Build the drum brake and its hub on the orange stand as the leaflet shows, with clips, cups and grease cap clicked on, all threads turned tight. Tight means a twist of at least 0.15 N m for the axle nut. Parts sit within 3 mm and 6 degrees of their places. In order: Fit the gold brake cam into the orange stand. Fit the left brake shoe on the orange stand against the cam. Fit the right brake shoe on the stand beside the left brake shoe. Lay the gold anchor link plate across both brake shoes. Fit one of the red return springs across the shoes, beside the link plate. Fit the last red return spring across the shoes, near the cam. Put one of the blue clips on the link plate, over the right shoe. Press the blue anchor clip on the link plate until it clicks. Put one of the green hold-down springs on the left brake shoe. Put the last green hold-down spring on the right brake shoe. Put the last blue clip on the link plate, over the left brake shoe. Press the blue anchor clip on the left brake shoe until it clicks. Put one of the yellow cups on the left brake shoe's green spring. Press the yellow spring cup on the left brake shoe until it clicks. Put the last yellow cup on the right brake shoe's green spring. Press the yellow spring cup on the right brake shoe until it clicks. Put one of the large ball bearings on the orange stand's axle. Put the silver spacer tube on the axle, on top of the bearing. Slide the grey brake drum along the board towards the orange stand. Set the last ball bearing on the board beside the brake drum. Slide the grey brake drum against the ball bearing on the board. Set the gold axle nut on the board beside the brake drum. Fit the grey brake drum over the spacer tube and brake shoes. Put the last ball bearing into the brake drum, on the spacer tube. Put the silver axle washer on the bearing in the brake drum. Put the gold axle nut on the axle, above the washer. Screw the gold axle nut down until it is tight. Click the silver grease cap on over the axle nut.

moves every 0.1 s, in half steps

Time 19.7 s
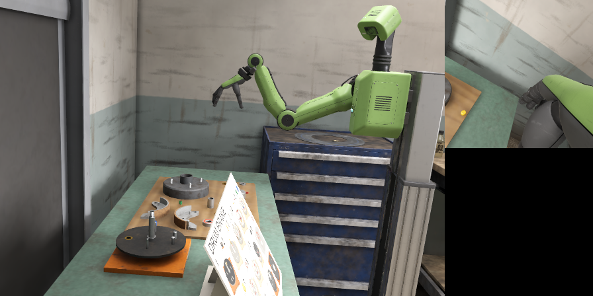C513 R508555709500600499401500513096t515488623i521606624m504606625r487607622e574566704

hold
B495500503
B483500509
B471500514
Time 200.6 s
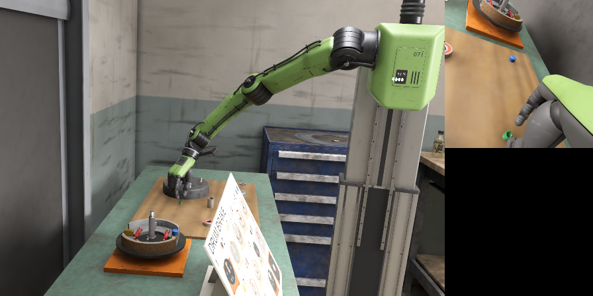C513 R469628611500600500438500421010t515529624i515565625m506543575r490540566e532529621

R501530497500524500500
R500522500500518500500
R500516500501512502500
R500508500500506500500
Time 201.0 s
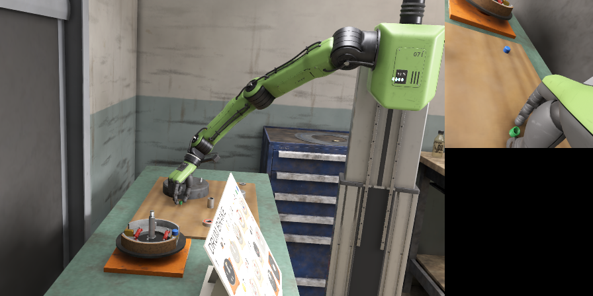C513 R469633610500600500429500429010t515529624i515565625m506543575r490540566e534532621

hold
hold
Rt500504500i500495500
Rt501505500i501495500
Ri501494500
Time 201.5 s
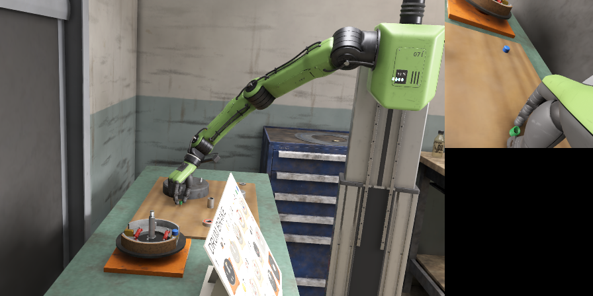C513 R469632611500600500429500430007t515531624i515562626m506543575r490540566e534533621

Rt500504500i501495500
Rt500504500
Rt500499500
Rt501504499i501494498m500500498r500500499
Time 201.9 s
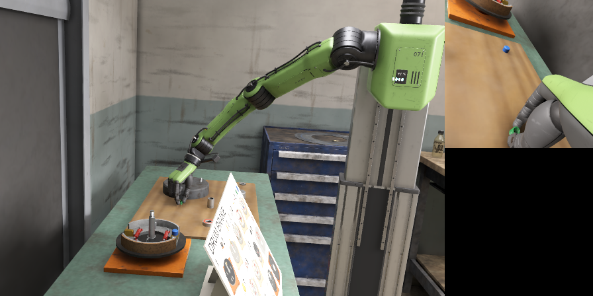C513 R469632611500600500429500430002t515534625i516558626m506543575r490540566e534533621

Rt501505498i501493497m500500497r500500497
Rt501507498m500500497
Ri500495499m500500497r500500497
Rm500500497r500500497
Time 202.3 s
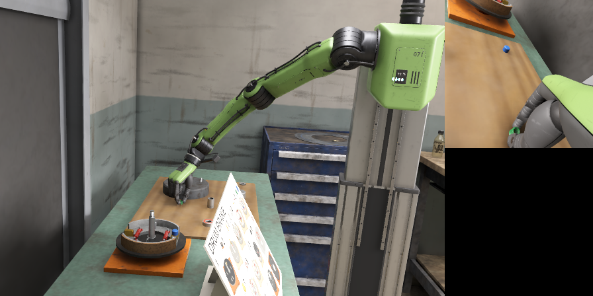C513 R469632611500600500429500430001t515534624i516557625m506544571r490540563e534533621

Rm500500497
Ri501494498m500500497r500501498
R500498500
R500488500501492497500
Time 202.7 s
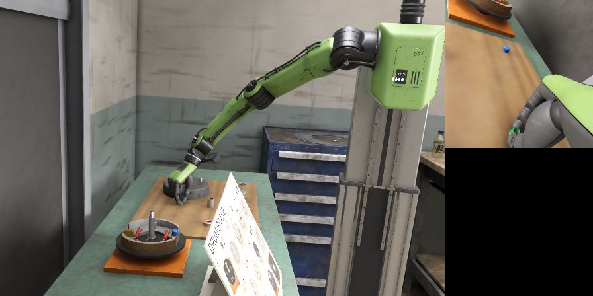C513 R469632611500600500429500430001t515534624i516557626m507544567r490541560e534532621

R497472499501484497500
R490452502500470500500m500501499r500501499
R484434504501458502500
R478418498500450504500
